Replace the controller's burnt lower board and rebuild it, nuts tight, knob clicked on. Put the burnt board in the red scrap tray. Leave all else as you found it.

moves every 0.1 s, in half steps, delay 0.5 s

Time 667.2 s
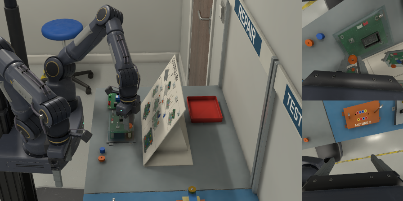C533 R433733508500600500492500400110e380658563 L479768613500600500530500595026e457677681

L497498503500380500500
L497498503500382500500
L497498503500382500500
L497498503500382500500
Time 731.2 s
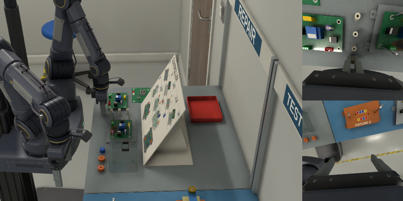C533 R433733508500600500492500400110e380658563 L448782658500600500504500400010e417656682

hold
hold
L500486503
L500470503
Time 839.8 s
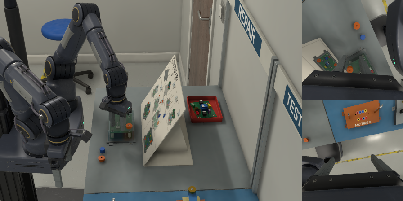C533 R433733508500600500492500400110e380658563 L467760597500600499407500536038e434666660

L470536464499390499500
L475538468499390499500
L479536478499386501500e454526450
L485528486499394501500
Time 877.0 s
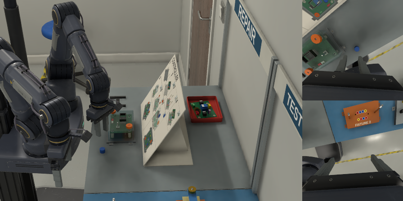C533 R433733508500600500492500400110e380658563 L453767596500600500460500408033e418664651

L499504501499478499500
hold
hold
hold
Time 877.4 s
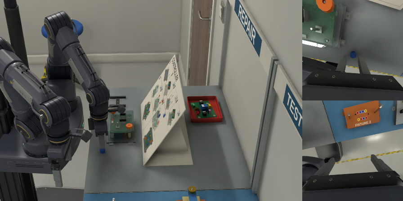C533 R433733508500600500492500400110e380658563 L453777593500600500544500410033e412670639

L499500501
L499504501
L500514503501500501500
L500522503
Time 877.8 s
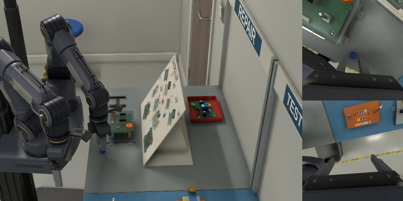C533 R433733508500600500492500400110e380658563 L453778593501600500547499412033e410670638

L499522501
L499516501
L499512501
L499506501
hold
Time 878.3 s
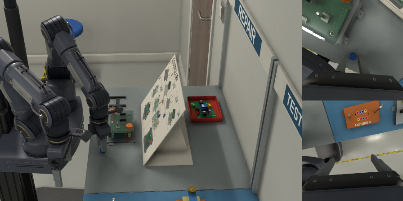C533 R433733508500600500492500400110e380658563 L453781593500600500547500412033e412671637

hold
L499498501499500501477
hold
hold
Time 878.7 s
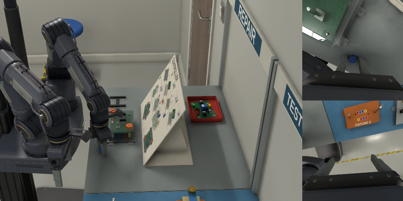C533 R433733508500600500492500400110e380658563 L453783593500600500547500412033e412673635

hold
hold
L500500503
hold
hold
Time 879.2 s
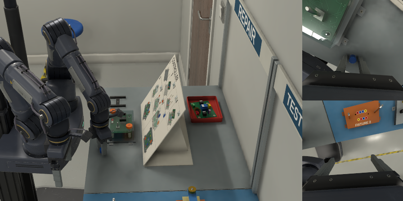C533 R433733508500600500492500400110e380658563 L453783593499600500547500412021e413672636

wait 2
L499476501
L499454504
L502442510
L506438517
L514432526
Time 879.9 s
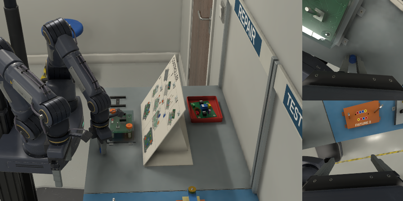C533 R433733508500600500492500400110e380658563 L453783593499600500547500412020e413673636

L520430540501500499500
L529442557
L537462572
L540486575500500500500
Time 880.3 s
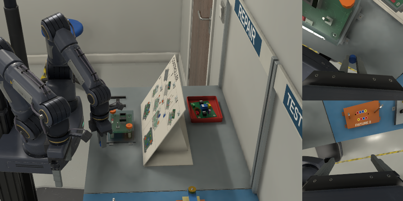C533 R433733508500600500492500400110e380658563 L454772595499600500547500412020e411668642

L538504571
L528516555
L517522535
L508518518
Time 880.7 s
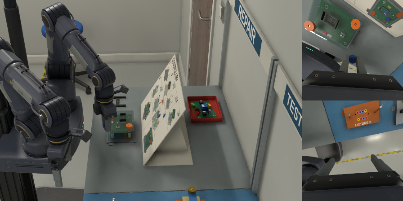C533 R433733508500600500492500400110e380658563 L460760606500600500547500412020e411662653

L502506507
hold
hold
L497502503
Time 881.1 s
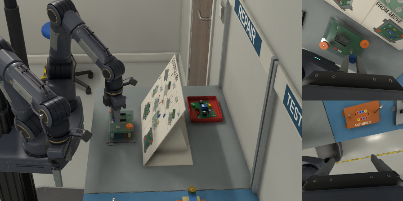C533 R433733508500600500492500400110e380658563 L466763617500600500547500412020e415661658

L499506501
L499510501
L499510501
L499506501
hold
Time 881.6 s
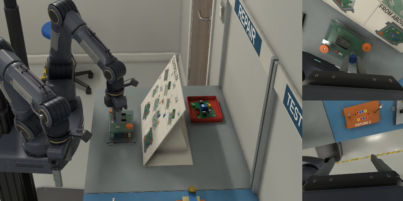C533 R433733508500600500492500400110e380658563 L467764618500600500547500412020e416661658

hold
hold
L497504503
L497510503
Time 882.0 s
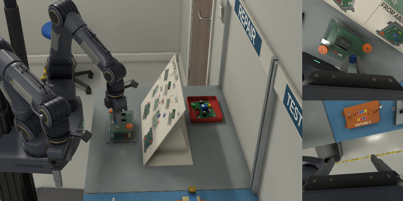C533 R433733508500600500492500400110e380658563 L467766618500600500547500412020e416661657

L499514501
L499514501
L497510503
L497512503
hold
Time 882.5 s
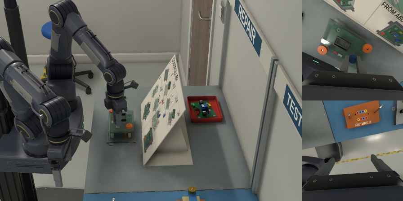C533 R433733508500600500492500400110e380658563 L467767618500600500547500412020e417662656

L497512503
hold
hold
L497502503e495502493
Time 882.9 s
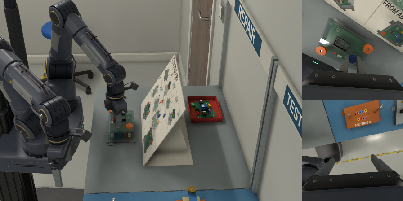C533 R433733508500600500492500400110e380658563 L467768618500600500547499412020e417662656

L497496503
L497494503
hold
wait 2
L497498503
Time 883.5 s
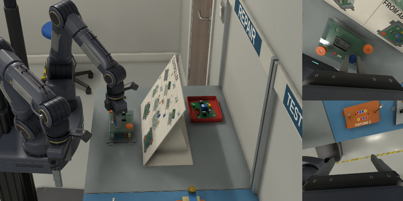C533 R433733508500600500492500400110e380658563 L467768618500600500547500412020e416662655

hold
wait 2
L499498501
hold
hold
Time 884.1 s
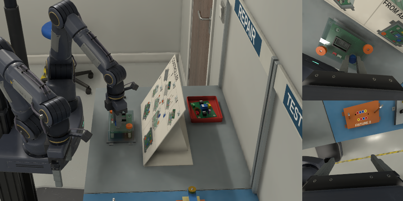C533 R433733508500600500492500400110e380658563 L467768618500600500547500412020e416662655

hold
L499498501499500499513
hold
hold
L499498501500500500500
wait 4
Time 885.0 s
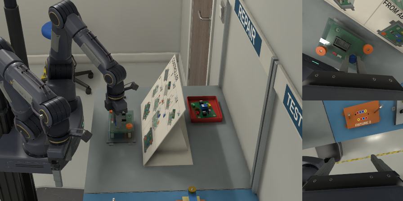C533 R433733508500600500492500400110e380658563 L467768618500600500547500412022e417662655

L497476503
L496452507500500500540
L490444520500506500540
L482448538500514500540
L474448558500520500540
L469450572500522500540
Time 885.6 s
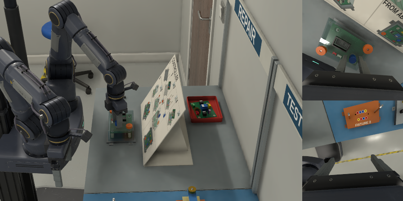C533 R433733508500600500492500400110e380658563 L467768618500600500547500412033e416662656

L465450582500524500540
L464454584500524500536
L464456581500524500500
L465456582503524500500
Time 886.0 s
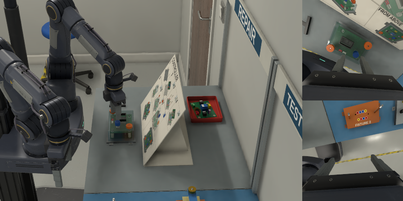C533 R433733508500600500492500400110e380658563 L465756623500600499541500409059e411657668

L467460581503522500500
L468466576501520501500
L470480565501518501500
L478496548503512500500
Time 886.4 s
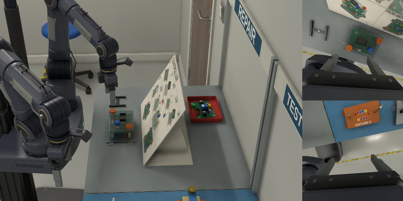C533 R433733508500600500492500400110e380658563 L457745642500600499522499402109e405655693

L488500525501506499500
L495500509500502500500
hold
hold
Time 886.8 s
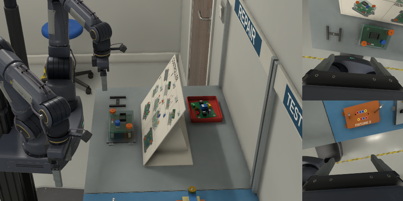C533 R433733509500600500492500400110e380658563 L450738658500600499507499400109e401660717

hold
hold
hold
hold
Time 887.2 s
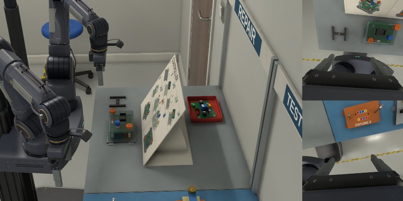C533 R433733508500600500492500400110e380658563 L449738661500600499504499400109e401662721

hold
hold
hold
hold
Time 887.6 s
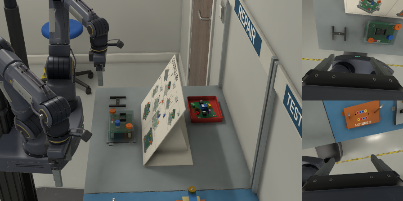C533 R433733508500600500492500400110e380658563 L449738661500600500504500400109e401662721

hold
hold
hold
hold
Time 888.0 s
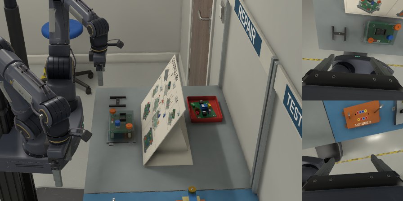C533 R433733508500600500492500400110e380658563 L449738661500600500504500400109e401662721

done
